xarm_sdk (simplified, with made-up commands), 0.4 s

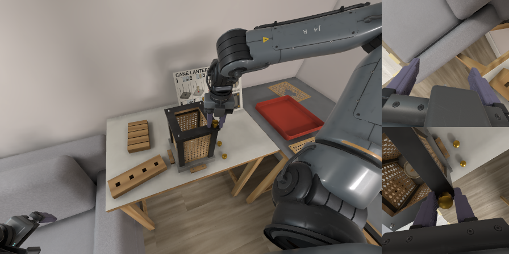R 292 -458 264, 0 0 -100, -91 -41 0, 33. L 638 95 127, 25 -7 -96, 0 -100 7, 94. Base. Head -63 48. Camera 196 -70 683, 30 -59 -75, -89 -46 0
right.set_servo_cartesian([291.8, -458.0, 263.5, 179.9, 0.1, -65.6])
right.set_gripper_position(303)
left.set_servo_cartesian([637.9, 95.2, 127.4, 175.6, -14.7, 1.3])
left.set_gripper_position(850)
base.move(0.0, 0.0, 0.0)
head.move(-62.9, 48.5)

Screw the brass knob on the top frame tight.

right.set_servo_cartesian([292.0, -457.9, 263.4, 179.9, 0.0, -16.4])
left.set_servo_cartesian([637.7, 95.3, 127.0, 175.6, -14.6, 1.2])
base.move(0.1, 0.1, 0.0)
